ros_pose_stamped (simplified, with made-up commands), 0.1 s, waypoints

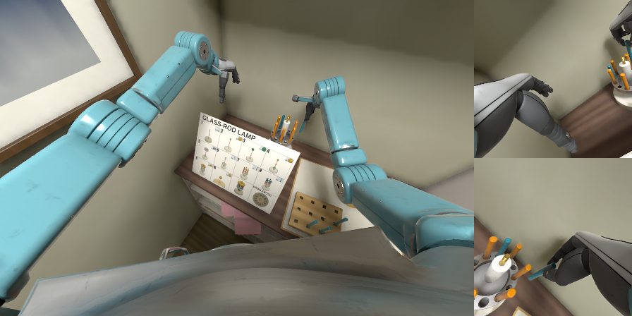R 593 -386 235, 1 -1 -100, 85 -53 1, 0, tips 15 37 124, 16 59 124, 6 45 63. L 656 -57 355, 10 -11 -99, -80 58 -15, 96, tips 15 12 123, 21 -106 124, 4 -106 125. Base. Camera 100 -10 700, 57 -8 -82, -14 -99 0
right_pose: {position: {x: 0.5933, y: -0.3856, z: 0.2350}, orientation: {x: 0.874, y: 0.486, z: 0.001, w: 0.006}}
right_gripper: {position: 0.0000}
right_thumb: {thumb_x: 0.0148, thumb_y: 0.0371, thumb_z: 0.1238}
right_index: {index_x: 0.0158, index_y: 0.0586, index_z: 0.1245}
right_middle: {middle_x: 0.0064, middle_y: 0.0451, middle_z: 0.0629}
left_pose: {position: {x: 0.6561, y: -0.0572, z: 0.3553}, orientation: {x: -0.452, y: 0.889, z: -0.073, w: 0.021}}
left_gripper: {position: 0.0960}
left_thumb: {thumb_x: 0.0152, thumb_y: 0.0120, thumb_z: 0.1231}
left_index: {index_x: 0.0212, index_y: -0.1057, index_z: 0.1242}
left_middle: {middle_x: 0.0041, middle_y: -0.1062, middle_z: 0.1253}
base: {forward: 0.0000, left: 0.0000, turn_left: 0.000}

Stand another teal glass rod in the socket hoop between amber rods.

right_pose: {position: {x: 0.6215, y: -0.3643, z: 0.2400}, orientation: {x: 0.875, y: 0.484, z: 0.006, w: 0.011}}
right_thumb: {thumb_x: 0.0163, thumb_y: 0.0506, thumb_z: 0.1189}
right_index: {index_x: 0.0178, index_y: 0.0461, index_z: 0.1199}
right_middle: {middle_x: 0.0064, middle_y: 0.0451, middle_z: 0.0628}
left_pose: {position: {x: 0.6561, y: -0.0566, z: 0.3560}, orientation: {x: -0.452, y: 0.889, z: -0.073, w: 0.021}}
base: {forward: 0.0000, left: 0.0001, turn_left: 0.000}
